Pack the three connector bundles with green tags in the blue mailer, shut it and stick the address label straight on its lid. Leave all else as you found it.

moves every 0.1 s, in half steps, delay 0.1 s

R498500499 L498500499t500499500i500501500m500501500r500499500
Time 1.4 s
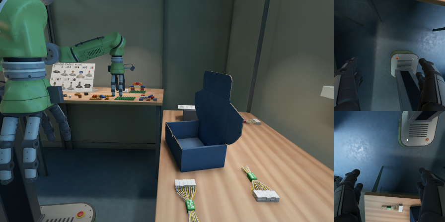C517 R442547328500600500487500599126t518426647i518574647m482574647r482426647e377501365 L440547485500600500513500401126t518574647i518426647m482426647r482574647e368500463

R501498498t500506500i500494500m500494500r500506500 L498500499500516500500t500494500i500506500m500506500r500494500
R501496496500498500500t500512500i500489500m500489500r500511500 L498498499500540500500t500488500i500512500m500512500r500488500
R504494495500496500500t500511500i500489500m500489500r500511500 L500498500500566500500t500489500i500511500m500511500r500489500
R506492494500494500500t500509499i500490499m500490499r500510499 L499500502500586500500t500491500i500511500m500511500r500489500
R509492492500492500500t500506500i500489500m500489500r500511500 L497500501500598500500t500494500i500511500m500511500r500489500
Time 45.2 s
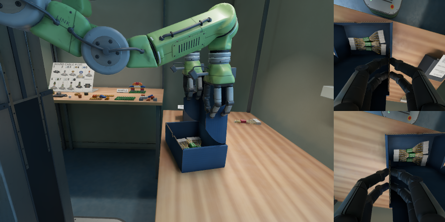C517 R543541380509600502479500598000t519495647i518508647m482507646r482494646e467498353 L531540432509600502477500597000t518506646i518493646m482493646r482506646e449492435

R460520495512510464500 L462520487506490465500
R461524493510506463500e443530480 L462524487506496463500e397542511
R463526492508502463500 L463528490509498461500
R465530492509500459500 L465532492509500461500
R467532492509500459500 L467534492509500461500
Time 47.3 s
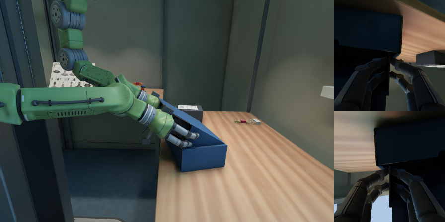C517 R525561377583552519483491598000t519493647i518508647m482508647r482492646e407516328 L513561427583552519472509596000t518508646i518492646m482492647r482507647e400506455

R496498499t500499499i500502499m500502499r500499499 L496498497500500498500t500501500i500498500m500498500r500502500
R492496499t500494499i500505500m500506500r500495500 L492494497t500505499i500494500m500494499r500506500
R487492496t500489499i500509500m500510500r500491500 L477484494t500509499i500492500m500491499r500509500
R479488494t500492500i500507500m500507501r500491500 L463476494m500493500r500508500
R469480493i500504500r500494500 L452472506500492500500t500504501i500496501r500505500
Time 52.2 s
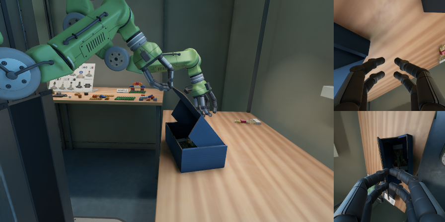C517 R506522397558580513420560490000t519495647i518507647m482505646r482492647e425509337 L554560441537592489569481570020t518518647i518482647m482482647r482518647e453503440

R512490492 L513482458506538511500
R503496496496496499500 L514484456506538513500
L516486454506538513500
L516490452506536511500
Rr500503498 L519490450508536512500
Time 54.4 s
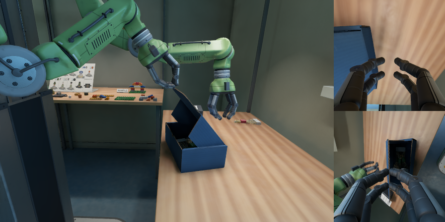C517 R509521396557581513421559481000t519493646i518506646m482504646r482492646e427508339 L561557418508599486599494515020t518518647i518482647m482482647r482518647e479490433

R504504501 L496542477
R502510500502500498500 L494542477
R500522500503500494500 L493538479
R494524499502500490500 L493532483
R486522498502500490500t500506498i500493497m500494498r500508497 L490528486
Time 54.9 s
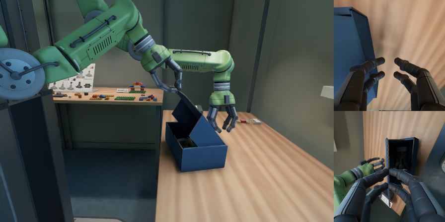C517 R511525396559579514423561482000t519493646i518506646m482503645r482491646e426509339 L561568412508599486599494515020t518518647i518482647m482482647r482518647e480492430

R486524498501500492500i500492497m500494498 L495518493
R488528498t500507498
R492530499r500509497
R492530499i500493497m500493498 Lm500499500
R490536498 Li500499500
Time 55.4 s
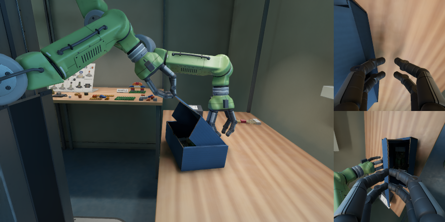C517 R508529396563576515426565483000t519495646i518504646m482503645r482491646e421511333 L560570411509599486599494516019t518518647i518483647m482484646r482518647e480493430

R488544498t500506498 L496500499i500498500
R488548498t500505498i500494497 Lm500496501
R490550498t500506498i500492497m500491497r500509497 Li500496501
R496550499m500491497 Lm500495501
R502550500 Li500496501m500495501
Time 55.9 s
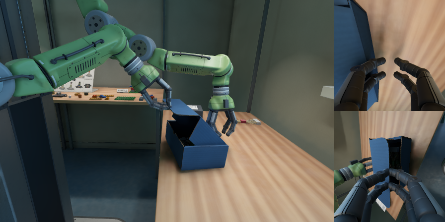C517 R504540395563576515426565482000t519497645i518504645m482504646r482492647e418512329 L560570411509599486599494515018t518518647i518484646m482484646r482518647e480493430

R510548502
R517544505 Li500496501m500495502
R523540506i500491496
R527536507t499507497i500489495m500489495r500510496 Lm500495501
R531532507t499508497i500488494m500487494r500511495 Li500497500
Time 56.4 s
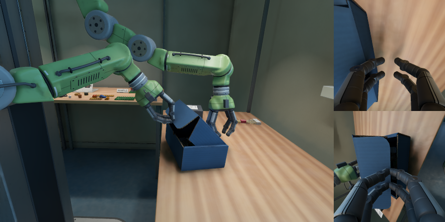C517 R508552396563577515426564482000t519496646i518506647m482505647r482493646e418513329 L560570411508599486599494515020t518518647i518482647m482482647r482518647e480493430

R531524507t500507497i500488495m500489495r500509496 L492498499
R521516506500500498500t500508497i500486494m500488494r500511495 L476478498
R510510504501500496500t500509496i500485493m500487493r500512494 L456452495i500499500
R504506501501500494500t500510495i500484492m500485493r500513494 L435436489m500499500
R502502500i500483491m500485492r500514493 L424430483m500502500e431518500
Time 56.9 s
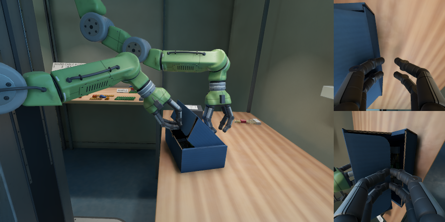C517 R514557397564575515427566483000t519496647i518507647m482504646r482493646e420515333 L555564410509599486599494515021t518518647i518481646m482479647r482518647e474495430

R504502501501500496500t500512494i500481490m500483491r500516492 L424434483i500499500m500503499
R504506501501500494500i500480489m500482490r500517491 L432448484
R502518500501500492500t500513493i500479489m500481489r500518491 L449478487i500496501m500501500
R498530500501500492500t500514493i500478488m500479489r500519490 L467506492
R496530499504500490500t500515492i500476487m500478488r500520489 L477520494i500493502
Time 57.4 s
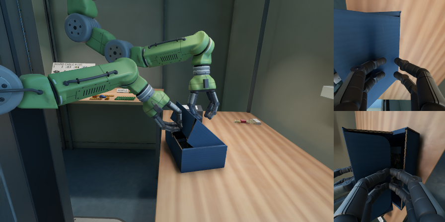C517 R515559397568572516430570483000t519496646i518507647m482504646r482494646e419515332 L539552406509599486599493515016t518518647i518486645m482482646r482518647e459498430

R494524499504500490500t500516491i500475486m500477487r500521488 L480524497
R488512498 L480524497500500500500i500491503
R481500495 L480526497500498498500
R471492491r500521489 L482530497503498496500i500489504
R464488486 L484532497505498497500i500487504m500497500
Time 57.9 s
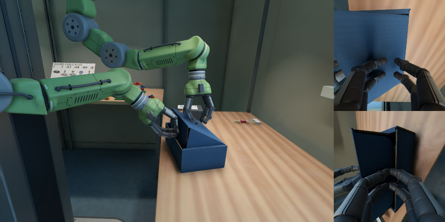C517 R511563396571568517434573484000t519497646i518507647m482504646r482494646e417515328 L535556405510599486598492516015t518518647i518488645m482484646r482518647e454500431

R462482475t500512493i500480489m500481489r500517491 L486532498505496497500i500486504m500498500
R467476466t500505497i500490495m500492495r500507496 L488530498505496495500i500486504m500499500
R478468460t500501499i500495498m500497498r500502499 L490530498i500485504
R487466455 L490528498503498496500i500485504
R495472461 L492522501502498498500i500485504
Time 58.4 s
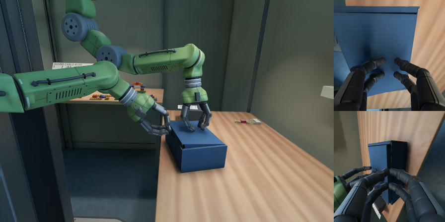C517 R504557388571568517434573484000t519495646i518507647m482505646r482492646e410512320 L534563405514599491598488517018t518518647i518484646m482482647r482518647e451503431

R499482471r500503498 L496514501i500487504
R500490486t500502498i500496497
hold
Ri500496498
R498500500 Li500490503
R498498500m500497498r500503499 L496506501t500502500i500488503m500498500r500502500
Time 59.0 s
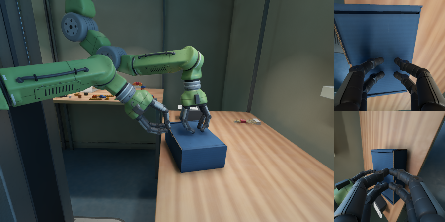C517 R504554383571568517434573484000t519494646i518507646m482504646r482492646e405510318 L533564405514599492598487518022t518518647i518480647m482482647r482518647e450503430

R498488500t500498499i500500499m500501499r500499499 L505494507501500494500t500503500i500487502m500497500r500503500
R500474500t500491500i500508500m500510500r500493500 L516478511502502488500
R498458500t500486501i500513501m500515501r500489501 L533458518504506478500m500499500
R498448502 L547444522505508472500i500504499
R498452502t500495501m500507501 L543448521504508474500i500509498
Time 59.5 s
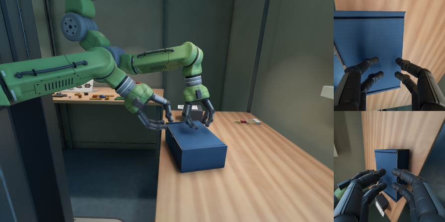C517 R504548383571568517434573484017t519483646i518516647m482515646r482484646e405510317 L539558407524597493596477515037t518521647i518468649m482479647r482521647e449504431

R498464502i500502500r500498500 L532462516503506482500i500509498
R498480500 L517480509502502490500i500506499
L506492503
Rt500501500i500499500r500501500
Rm500499500
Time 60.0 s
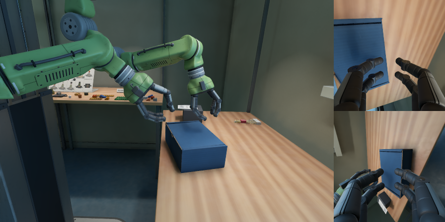C517 R504541383571568517433573484022t519481647i518519647m482519647r482481646e406509318 L545552410534594494594466511026t518521647i518479647m482479647r482521647e449503432

hold
hold
hold
R496498501
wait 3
B500502500
B499509500
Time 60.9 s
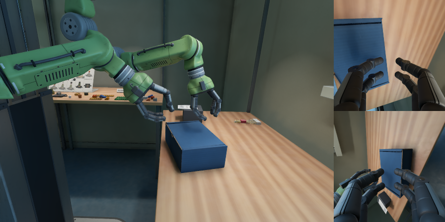C517 R503541383571568517434573484021t519481647i518518647m482518647r482482646e406509318 L545552410534594494593466511026t518521647i518479647m482479647r482521647e449503432

B498520499
B496531499
B495540499
R498498512 B495548499
B495555499
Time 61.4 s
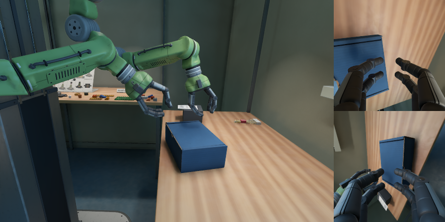C517 R502541397571568517434573485021t519481647i518518647m482518647r482482646e405509329 L544552423534594494594466511026t518521647i518479647m482479647r482521647e448504443

B494560499
B493562499
B493563498
B493563498
B493561499
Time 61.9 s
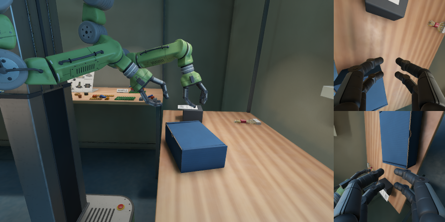C517 R499541428571568517433573485021t519481647i518518647m482518647r482482646e401509360 L541552455534594494594466510026t518521647i518479647m482479647r482521647e445503474

B494557499
B495550499
B496543499
B496534500
B497524500
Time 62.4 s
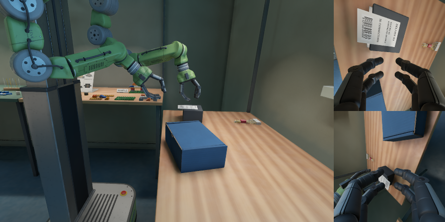C517 R497541456571568516433573485021t519481647i518518647m482518647r482482646e399509389 L539552482534594493594466510026t518521647i518479647m482479647r482521647e443503502

B499513499
hold
hold
hold
hold
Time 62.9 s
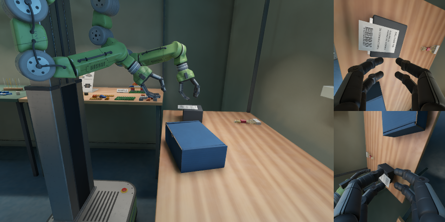C517 R497541459571568516433573485021t519481647i518518647m482518647r482482646e398509395 L539552486534594494594466510026t518521647i518479647m482479647r482521647e443503509

hold
hold
L482504511501502494500
L467510515502504486500
L448520524503504478500
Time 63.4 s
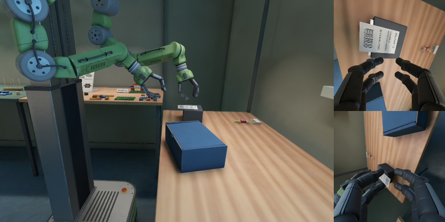C517 R497541460571568516433573485021t519481647i518518647m482518647r482482646e398509395 L537553487537593494593464509026t518521647i518479647m482479647r482521647e441504509

L433522530506506473500
L423526537507508471500
L423528539507508469500
L425528541507508469500
L427526537507508471500
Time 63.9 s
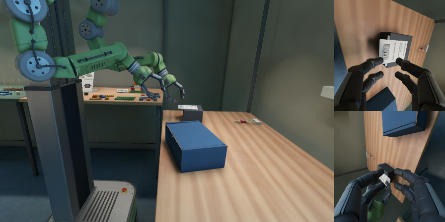C517 R496541460571568516433573485021t519481647i518518647m482518647r482482646e398509396 L520558496558581496581442501026t518521647i518479647m482479647r482521647e412509517

L441520529506506475500
L456516520503504480500
L478510511
hold
hold
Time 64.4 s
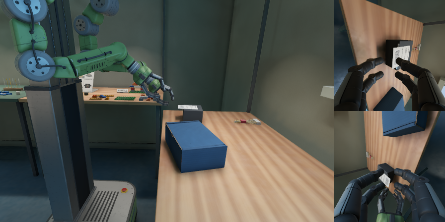C517 R496541460571568516433573485021t519481647i518518647m482518647r482482646e398509396 L509562502570571495571429496026t518521647i518479647m482479647r482521647e391506521

L500500500
L502502500
L514512498502502500500
L527522496
L537528496
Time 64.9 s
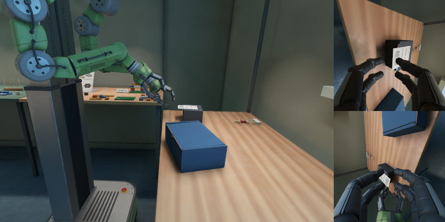C517 R496541460571568516433573485021t519481647i518518647m482518647r482482646e398509396 L511564501570571495571429495026t518521647i518479647m482479647r482521647e392507521

L539528496
L539518496500500498500
L537506496
L535500497
L531498497
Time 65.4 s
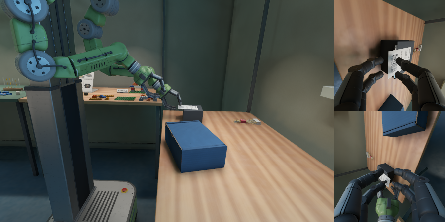C517 R497541460571568516433573485021t519481647i518518647m482518647r482482646e398509396 L521569500571570495570429495026t518521647i518479647m482479647r482521647e401511518

L518498499
hold
hold
hold
Lt500494500i500506500m500505500r500494500
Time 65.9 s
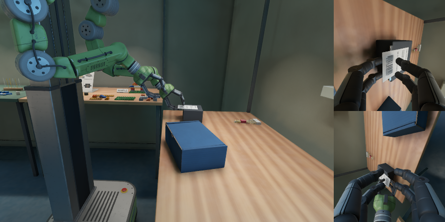C517 R497541460571568516433573485021t519481647i518518647m482518647r482482646e398509396 L525568500571570495570429495026t518521647i518479647m482479647r482521647e406511517

hold
Lt500494500i500506500m500505500r500494500
L500500500t500494500i500506500m500505500r500494500
Lt500494500i500506500m500505500r500494500
Lt500494500i500506500m500505500r500494500
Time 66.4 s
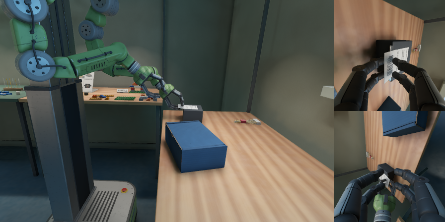C517 R497541460571568516433573485021t519481647i518518647m482518647r482482646e398509396 L525568500571570495570429495009t518512647i518487647m482486647r482513647e406511517

Lt500494500i500506500m500505500r500494500
Lt500495500i500506500m500505500r500494500
R505500493500500502500 L498492500t500499499i500503499m500505500
R518504478499500506500 L498482500t500497499i500504498m500502499r500497499
R532508461496500512500 L498470500t500492496i500511495m500508496r500490495
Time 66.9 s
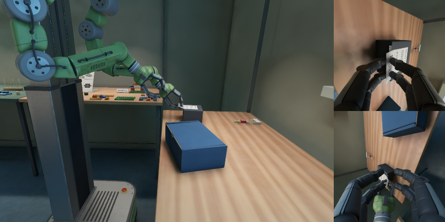C517 R497541459570569516433572485021t519481647i518518647m482518647r482482646e398509396 L525567500571570495570429495000t518507647i518492648m482491647r482507648e405511517

R546510440496500516500 L498462500t500487494i500517492m500514493r500483491
R552510427495502519500 L496454499t500485492i500521489m500518490r500481489
R554510423495502521500 L496444499
R551510433495500519500 L496434499r500483491
R540508450496500514500 L498422500
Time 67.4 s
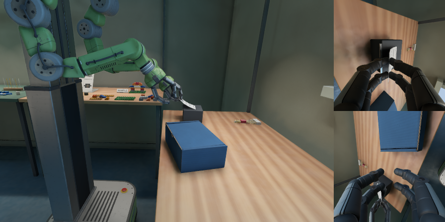C517 R510545442559580513422560483021t519481647i518518647m482518647r482482646e400511409 L524556500571570495570429495000t518505646i518494647m482493646r482504646e404510518

R525506468497500508500 L504416490500498500500
R510500485 L511416471501490496500
R501500496500502502500 L510426461501486494500
L503440466501488492500
L499462480501494494500
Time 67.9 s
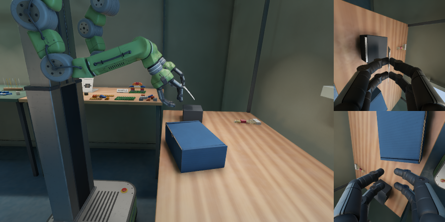C517 R514546436554583512418555483021t519481647i518518647m482518647r482482646e407511413 L526536494573568501568427499000t518505646i518494647m482493646r482504646e408507519

L497484491
L498496498
hold
hold
hold
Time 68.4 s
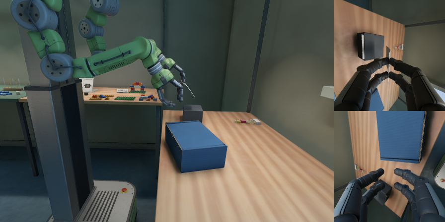C517 R514546436554583512418555483021t519481647i518518647m482518647r482482646e407511413 L525532493574567502567426500000t518505646i518494647m482493646r482504646e409507519

hold
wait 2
B500497500
R500500498 B500490500
B500481501
B500471501
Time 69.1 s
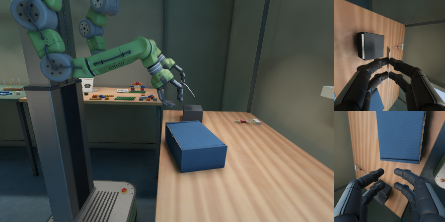C517 R514546436554583512418555483021t519481647i518518647m482518647r482482646e407511412 L525533492574567502567426500000t518505646i518494647m482493646r482504646e409507517

B500461501
R497500491 B500452501
B500446502
B500441502
B499438502
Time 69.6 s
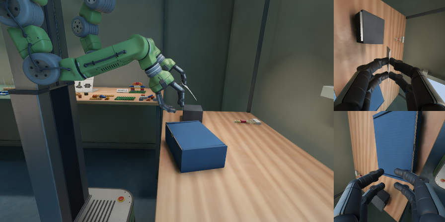C517 R514546414554583512419555482021t519481647i518518647m482518647r482482646e407511391 L525532471574567502567426500000t518505646i518494647m482493646r482504646e408507497

B499437502
B500438502
B500439502
B500443502
B500449502
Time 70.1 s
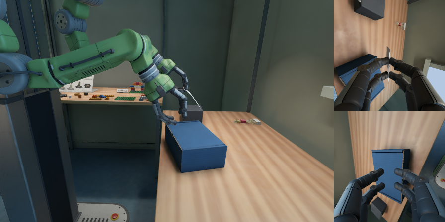C517 R513546382554583513419555482021t519481647i518518647m482518647r482482646e407511358 L524532439574567503567426501000t518505646i518494647m482493646r482504646e407507464

B500456502
B500464501
B500473501
B500484500
L499500506498500500500
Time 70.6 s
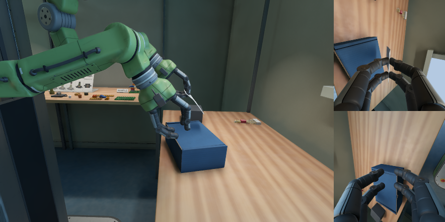C517 R513546361554583513419555482021t519481647i518518647m482518647r482482646e407511337 L523532417574567503567426501000t518505646i518494647m482493646r482504646e406507442

hold
hold
hold
hold
hold
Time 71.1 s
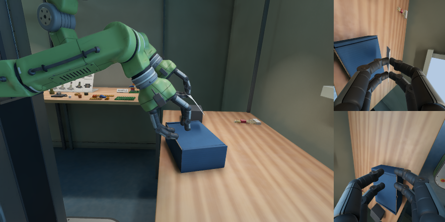C517 R513546361554583513419555481021t519481647i518518647m482518647r482482646e407511335 L523533417574567503567426502000t518505646i518494647m482493646r482504646e406507441

R517504507499500506500 L500504488500498498500
R539508521498500514500 L501510484501494496500t500487493i500521488
R565512538494500521500 L504518478501492496500
R583518551493500527500 L507526473499490494500
R592518555493500531500 L510532465499486492500
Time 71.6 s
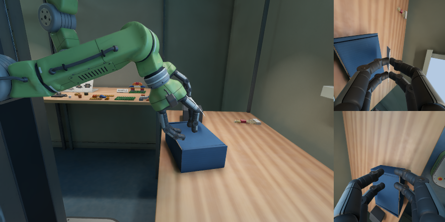C517 R520548364546588511414548480021t519481647i518518647m482518647r482482646e419511338 L523534414575565506565424504000t518505646i518494646m482493646r482504646e408507441

R592518553492500533500 L509534459499486492500
R589518550493500531500 L505532458501486492500
R583516549493500529500 L505526462501488492500
R568512540494500523500 L503518472501490494500
R549508531497502516500 L499514482501494496500
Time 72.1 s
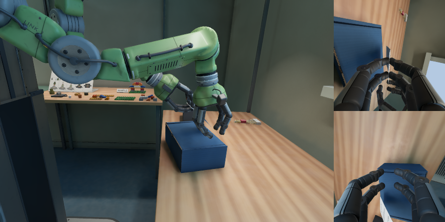C517 R544554378519598505404520478021t519481647i518518647m482518647r482482646e458500351 L526543404579560516559420511000t518505646i518494646m482493646r482504646e414510439

R524504516499502508500 L498506489
R505500505500500502500 L497500495
hold
hold
hold
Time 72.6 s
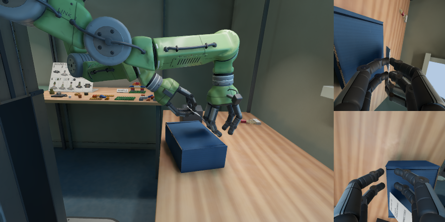C517 R550555382511599502403511478021t519481647i518518647m482518647r482482646e470493356 L527545402579558518557419512000t518505646i518494646m482493646r482504646e416511438

hold
L500500500
L500500502
hold
hold
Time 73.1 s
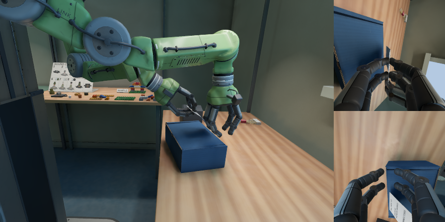C517 R550555382511599503403511478021t519481647i518518647m482518647r482482646e470493355 L527545402579559518557419512000t518505646i518494646m482493646r482504646e416511438

hold
R495500505 L496514499500496500500
R492502513 L494530501502494500500i500521489r500484492
R488504520500500502500 L486540500502494500500
R488506524500498502500 L478540496
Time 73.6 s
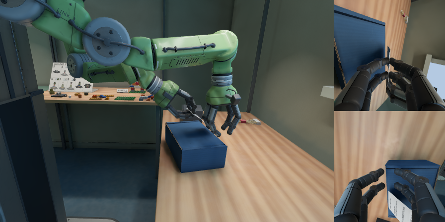C517 R550556383511599503403512478021t519481647i518518647m482518647r482482646e470493356 L526548402579559520557419513000t518505646i518494646m482493646r482504646e417511438

R488506522500498502500 L475542494
R488506522 L477542494
R483508542500500502500 L481540495
R475514563499500504500 L485534495
R472518568 L490520498
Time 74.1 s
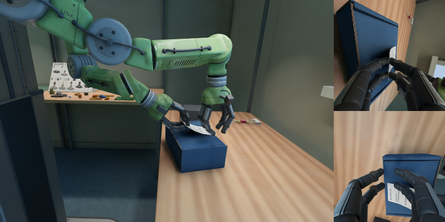C517 R547558390509600502403509478021t519481647i518518647m482518647r482482646e469492359 L521559401578558521557419514000t518505646i518494646m482493646r482504646e415512439

R473522560
R481528539
R489528518
R495518505
R496506499
